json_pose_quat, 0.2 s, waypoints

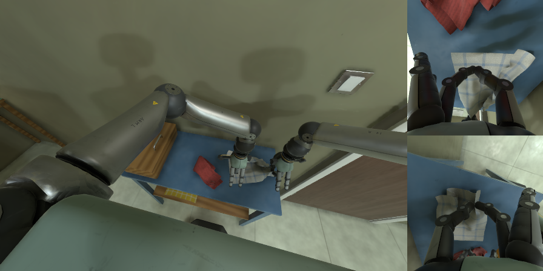R 492 -268 62, 0 0 -100, -94 -34 0, 0, tips 0 -10 145, 23 89 140, 0 7 146, -23 89 140. L 463 -71 59, 0 0 -100, 99 14 0, 0, tips 0 6 144, 23 -89 140, 0 -4 147, -23 -85 142. Base. Camera 128 16 728, 60 14 -78, 23 -97 0
{"right": {"position": [0.492, -0.268, 0.062], "rotation": [0.001, -0.820, 0.572, -0.001], "gripper": 0.000, "thumb": [0.000, -0.010, 0.145], "index": [0.023, 0.089, 0.140], "middle": [0.000, 0.007, 0.146], "ring": [-0.023, 0.089, 0.140]}, "left": {"position": [0.463, -0.071, 0.059], "rotation": [0.001, 0.657, 0.754, -0.003], "gripper": 0.000, "thumb": [0.000, 0.006, 0.144], "index": [0.023, -0.089, 0.140], "middle": [0.000, -0.004, 0.147], "ring": [-0.023, -0.085, 0.142]}, "base": [0.000, 0.000, 0.000]}

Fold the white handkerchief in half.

{"right": {"position": [0.494, -0.268, 0.060], "rotation": [0.000, -0.820, 0.572, 0.000], "thumb": [0.000, 0.015, 0.131], "index": [0.023, 0.090, 0.140], "middle": [0.000, -0.027, 0.123], "ring": [-0.023, 0.086, 0.142]}, "left": {"position": [0.464, -0.071, 0.058], "rotation": [-0.001, 0.657, 0.754, -0.003], "thumb": [0.000, -0.016, 0.130], "middle": [0.000, 0.031, 0.122], "ring": [-0.023, -0.081, 0.144]}}
